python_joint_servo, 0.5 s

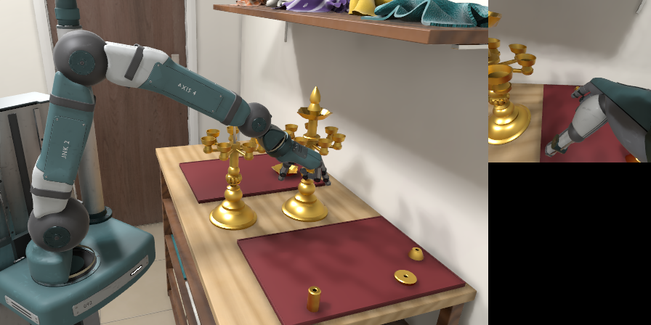R joints -49 8 110 16 40, 407 453 192, -13 44 -89, 95 32 1, 71, tips 15 -12 123, 15 105 124, 7 44 74. Torso joints 472. Base. Camera 747 -414 619, -47 79 -39, 85 52 3
arm.servo_j([-0.859, 0.144, 1.926, 0.282, 0.697])
arm.gripper.move(0.071)
arm.move_thumb(0.015, -0.012, 0.123)
arm.move_index(0.015, 0.105, 0.124)
arm.move_middle(0.007, 0.044, 0.074)
torso.move(0.472)
base.move(0.000, 0.000, 0.000)

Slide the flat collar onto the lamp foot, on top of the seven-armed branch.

arm.servo_j([-0.762, 0.269, 1.866, 0.214, 0.716])
arm.gripper.move(0.042)
arm.move_thumb(0.015, 0.010, 0.115)
arm.move_index(0.015, 0.087, 0.120)
